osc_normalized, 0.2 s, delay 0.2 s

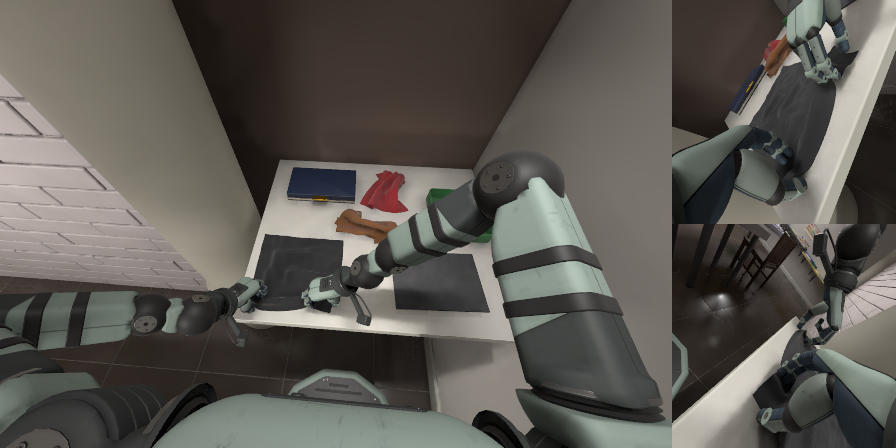R 340 58 13, 0 0 -100, -2 100 0, 45, tips 12 11 105, 20 68 105, 5 68 105, -8 34 55. L 330 230 14, 0 -1 -100, -95 32 0, 28, tips 13 -19 105, 20 -60 105, 5 -60 105, -8 -34 55. Base. Head 5 54. Camera 126 8 670, 58 5 -81, 8 -100 0

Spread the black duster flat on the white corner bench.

[0.002, -0.016, -0.004, 0.000, 0.000, 0.000, -0.10, 0.000, 0.000, 0.000, 0.000, 0.000, 0.000, 0.001, -0.008, 0.003, 0.000, 0.000, 0.000, -0.013, 0.009, -0.002, 0.000, -0.006, 0.000, 0.30, 0.000, 0.000, 0.000, 0.000, 0.000, 0.000, 0.000, 0.000, 0.000, 0.000, 0.000, 0.000, 0.000, 0.000, 0.000, 0.000, 0.000]
